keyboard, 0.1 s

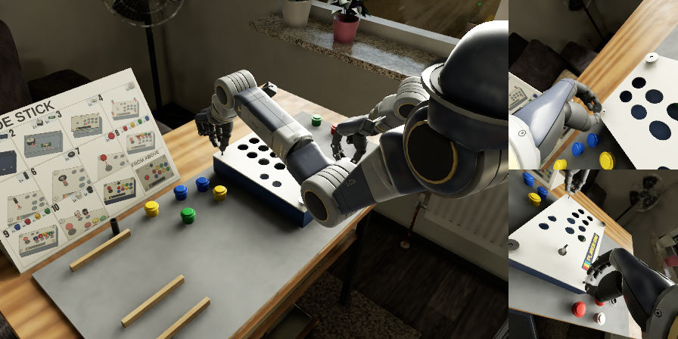R 234 615 822, 0 100 0, -67 0 75, 16, tips 15 31 124, 24 62 125, 6 62 125, -10 43 56, -22 42 50. L -74 615 880, 0 100 0, 51 0 -86, 13, tips 14 -35 124, 24 -65 126, 6 -59 124, -10 -43 56, -22 -41 51. Base. Camera 715, 1 62 78, 100 -2 0

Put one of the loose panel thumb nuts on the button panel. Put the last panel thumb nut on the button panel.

R> f2 s1 x15 L> d1 f2 w1 x13
